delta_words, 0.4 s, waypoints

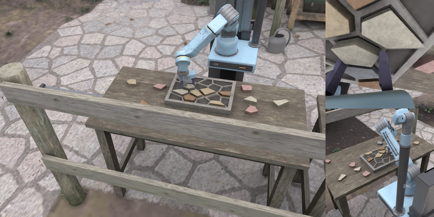R 58 1118 1364, 0 100 -1, -95 -1 -30, 62. Base. Camera 1184, -4 69 72, 100 6 0

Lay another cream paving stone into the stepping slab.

R down 9 tipaway 0 close 9 B500500500
